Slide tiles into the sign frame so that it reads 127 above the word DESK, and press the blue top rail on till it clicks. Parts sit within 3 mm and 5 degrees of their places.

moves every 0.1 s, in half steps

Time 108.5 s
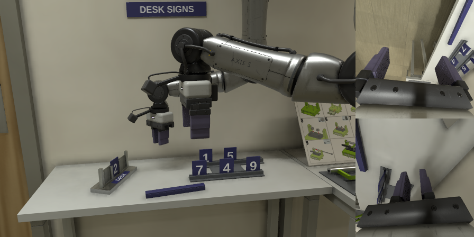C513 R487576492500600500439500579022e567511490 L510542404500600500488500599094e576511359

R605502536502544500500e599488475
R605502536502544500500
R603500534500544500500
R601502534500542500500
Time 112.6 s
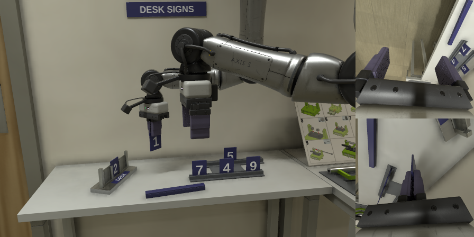C513 R478566483501600501425500567003e561512490 L510542404500600500488500599094e576511359

R402500453500462502500
R402498453500462502500
R402498453500462500500
R402500455500462500500e396476478
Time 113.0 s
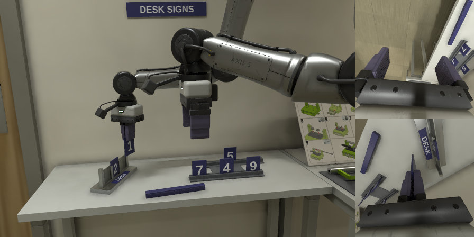C513 R457566473501600501410500543003e539509489 L510542404500600500488500599094e576511359

R408502457498468500500
R419506460498476500500
R442514472500486502500
R467520483
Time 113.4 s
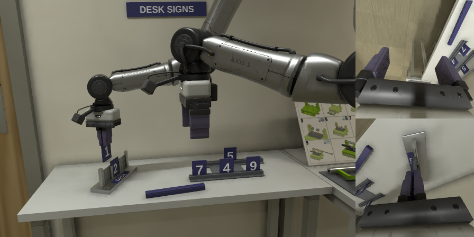C513 R442568466500600501404500529003e520503484 L510542404500600500488500599094e576511359

R489518493
R496512500
hold
R502502500
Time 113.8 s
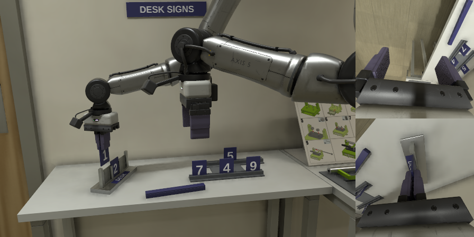C513 R441571466500600501404500529003e518502483 L510542404500600500488500599094e576511359

hold
hold
R500512500
R500524502
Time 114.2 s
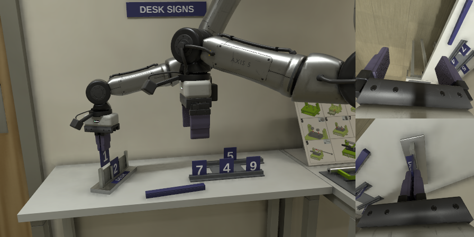C513 R441572466500600501404500529003e517502482 L510542404500600500488500599094e576511359

R500524498
R498520496
R498518496
R500522498
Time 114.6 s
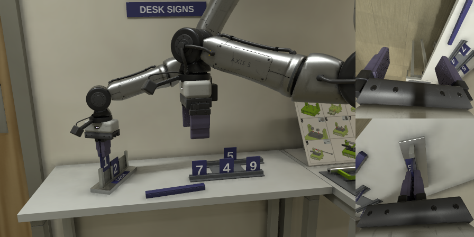C513 R441577466500600501404500529003e515501481 L510542404500600500488500599094e576511359

R500530498
R500536500
R500538500
R500540500
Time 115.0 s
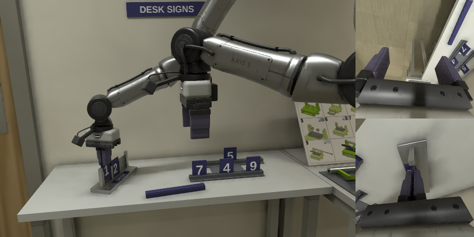C513 R441585466500600501404500529003e511498480 L510542404500600500488500599094e576511359

R500534500
R500522500
R500510500
R502508500
hold
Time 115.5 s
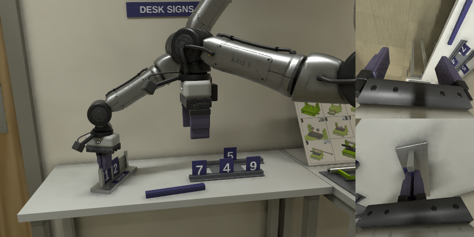C513 R441588466500600501404500529003e507495478 L510542404500600500488500599094e576511359

R502508500500500500500
hold
hold
R502508500500500500519
hold
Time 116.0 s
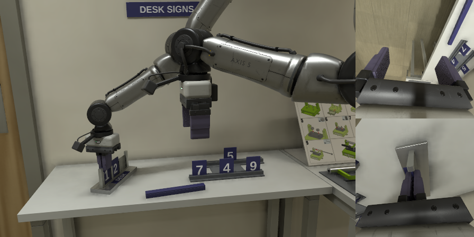C513 R441588466501600500404501529003e506495478 L510542404500600500488500599094e576511359

hold
hold
hold
hold
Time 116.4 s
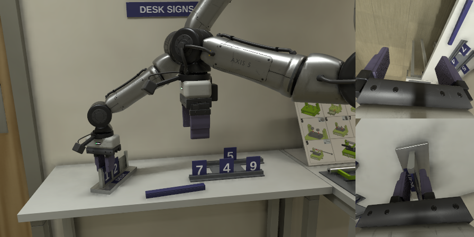C513 R441589465501600500404500529022e505494477 L510542404500600500488500599094e576511359

R500494500
R502472500
R508448503500502500500
R530442505500512500500
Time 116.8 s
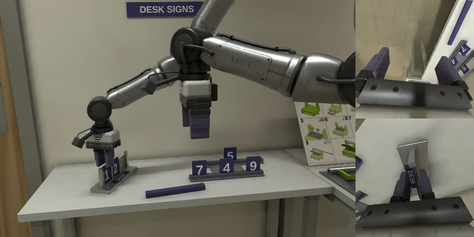C513 R441583466500600501404500530022e512499480 L510542404500600500488500599094e576511359

R558452507500526500500
R587472512500538500500
R607490516500546500500e624542504
R613500517500550500500e627532494
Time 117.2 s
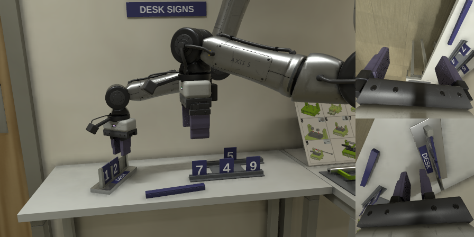C513 R457576468500600501415500552022e535508483 L510542404500600500488500599094e576511359

R615502517500552500500e624522488
R613502519500552500500
R615502517500550500500
R615502517500550498500
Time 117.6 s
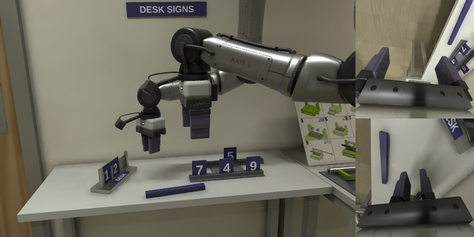C513 R481576471500600500439500579022e561512480 L510542404500600500488500599094e576511359

R615500517500550498500
R613500517500550500500
R611504516502550500500
R601516516502544500500e588476482
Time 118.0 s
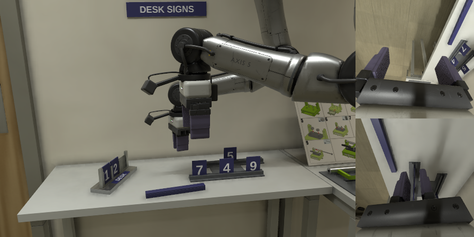C513 R505576474500600500472500596022e584508474 L510542404500600500488500599094e576511359

R583528512500534500500e568480502
R551536509500520500500e535490509
R524534504
R506520499
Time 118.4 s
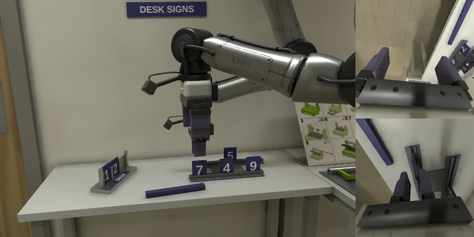C513 R517583476500600501488499599022e593505474 L510542404500600500488500599094e576511359

hold
hold
hold
R500518500
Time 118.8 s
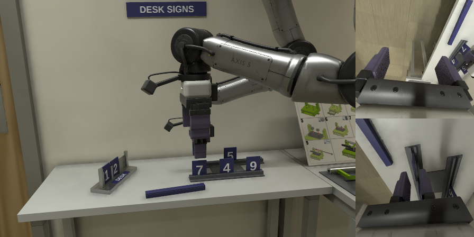C513 R517584476500600501488499599022e593505474 L510542404500600500488500599094e576511359

R500532500
R500534502
R500526500
R500514500
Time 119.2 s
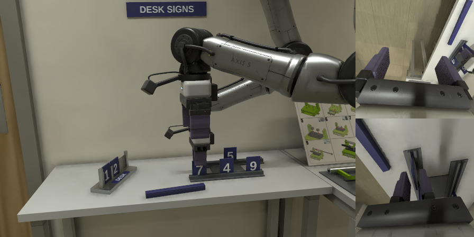C513 R518590476500600501488499599022e590506475 L510542404500600500488500599094e576511359

R500504500
hold
R500500500500500500478
hold
R500500500
hold
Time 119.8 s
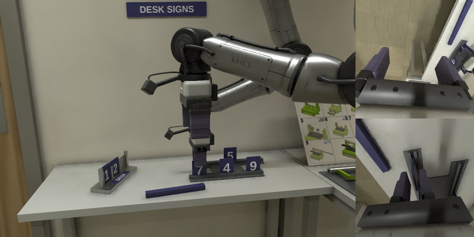C513 R517591476500600501488499599020e590506475 L510542404500600500488500599094e576511359

hold
hold
hold
hold
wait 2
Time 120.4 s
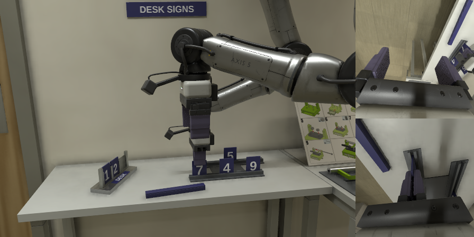C513 R517591476500600501488499599003e590506475 L510542404500600500488500599094e576511359

R500472500
R498442500500498500500
R492418501500486500500
R478406504500472498500
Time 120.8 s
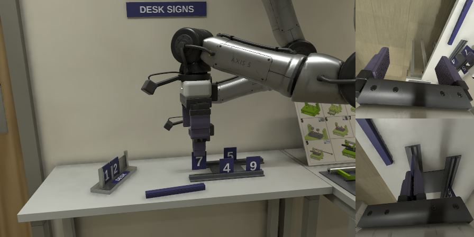C513 R517580476500600501484499599003e594505476 L510542404500600500488500599094e576511359

R451414511500460498500
R422436515500454500500
R402464519500450500500
R393486522500450500500
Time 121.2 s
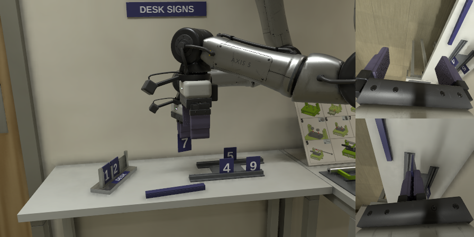C513 R503566479500600501454499589003e583509486 L510542404500600500488500599094e576511359

R393496524498452500500
R393498524498452500500e391508544
R393500522500450500500e390502538
R392500520500450500500
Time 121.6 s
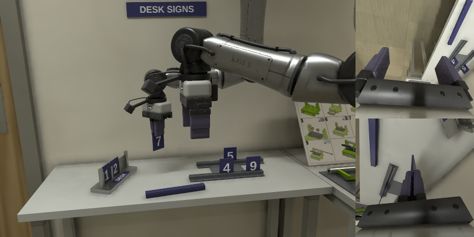C513 R480566484500600500425500566003e560511496 L510542404500600500488500599094e576511359

R391498524500452500500
R393498524500454500500
R400502521500458500500
R412506518500466502500
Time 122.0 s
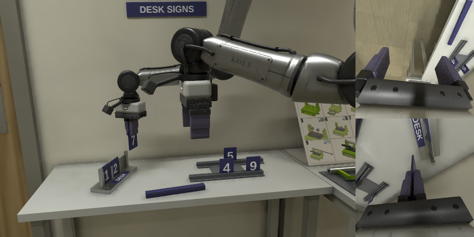C513 R458566489501600501407501538003e537507503 L510542404500600500488500599094e576511359

R438514514500480502500
R465520507
R488518501
R496512500
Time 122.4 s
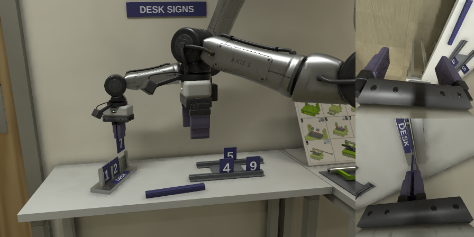C513 R449570491500600501404500529003e527504503 L510542404500600500488500599094e576511359

R500506500
hold
hold
hold
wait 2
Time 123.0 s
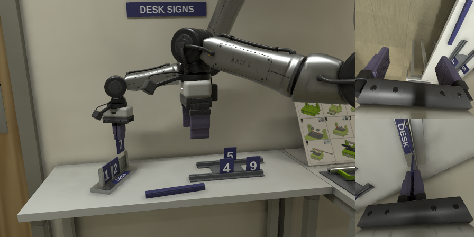C513 R449570491500600501404500529003e527504502 L510542404500600500488500599094e576511359

R500504502498498500500
R502508502
R502512502498500500500
R502516502
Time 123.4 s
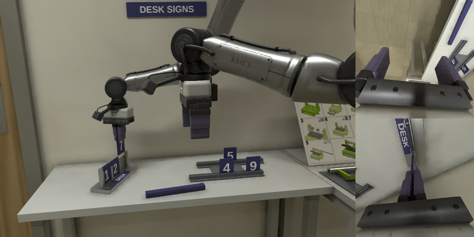C513 R449572491500600500404500529003e527504502 L510542404500600500488500599094e576511359

R500518504
R501518506
R502520504
R500522500
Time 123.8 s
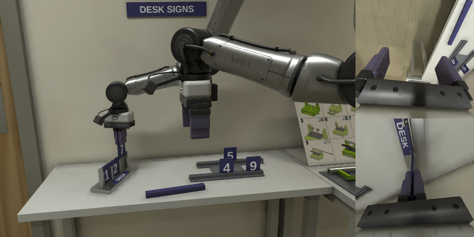C513 R449576492500600499404500529003e526504502 L510542404500600500488500599094e576511359

R500528500
R500536500
R500540500
R500540500
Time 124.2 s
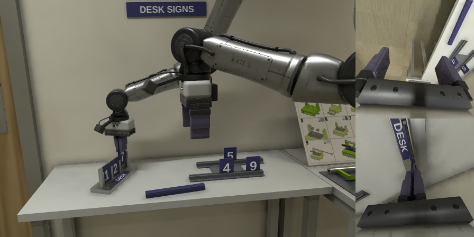C513 R449583492500600499404500529003e523503500 L510542404500600500488500599094e576511359

R500532500
R500522500
R500510500
R500504500
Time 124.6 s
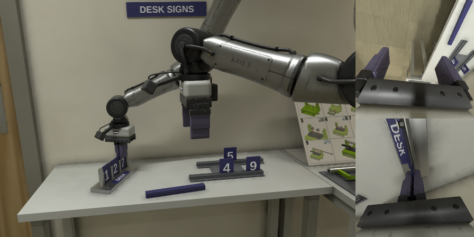C513 R449588492500600500404500529003e520502498 L510542404500600500488500599094e576511359

hold
hold
R502504500500500502519
hold
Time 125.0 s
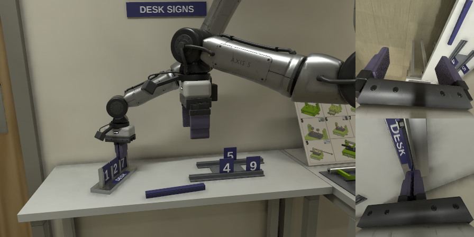C513 R449588492500600500404500529003e520502498 L510542404500600500488500599094e576511359

hold
hold
hold
hold
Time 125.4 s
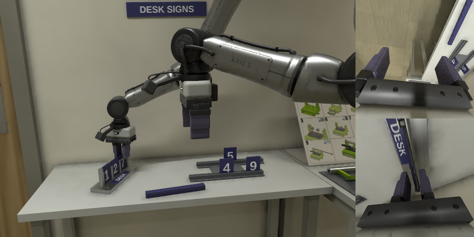C513 R449589492500600500404500529022e520502498 L510542404500600500488500599094e576511359

hold
hold
R500484500500500500516
R500458498
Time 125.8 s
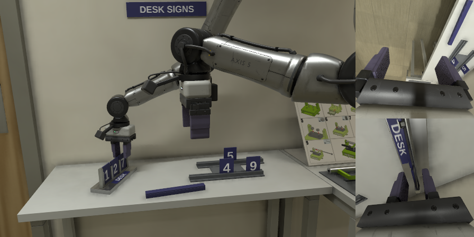C513 R449586492500600500404500529035e521502498 L510542404500600500488500599094e576511359

R513442491500506500500
R538446476500518500500e564524502
R564464460500530500500e582530486
R583486446500540498500
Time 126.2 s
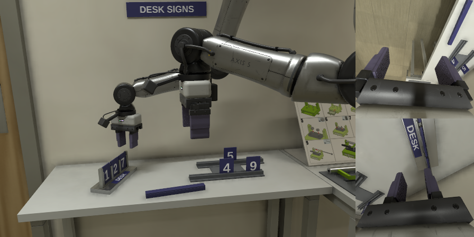C513 R458576486499600500410499543038e534507499 L510542404500600500488500599094e576511359

R594498441500546498500
R596502439500550500500
R598502437500550500500
R598502437500548500500
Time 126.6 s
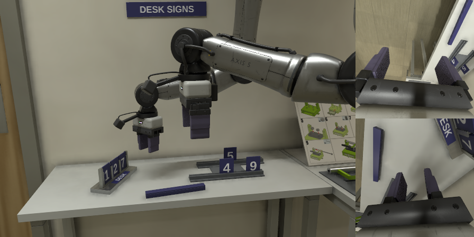C513 R478576473499600500431500572038e554512490 L510542404500600500488500599094e576511359

R596502439500548498500
R594504439500548498500
R592516440502548500500
R586536444502546500500
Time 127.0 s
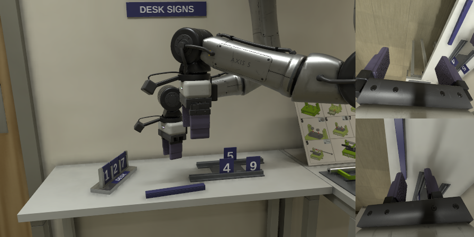C513 R498578460500600501460499592038e573511476 L510542404500600500488500599094e576511359

R568558456500540500500
R543574472500526500500e510494477
R521572488500514500500e485504507
R508554497e479506514
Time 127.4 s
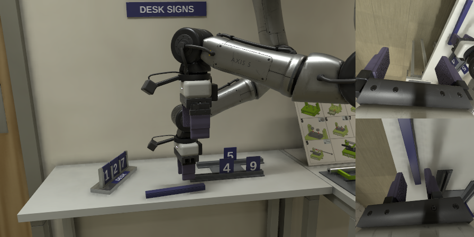C513 R506593455500600501476499597038e577509471 L510542404500600500488500599094e576511359

R502532500
R500514498
hold
hold
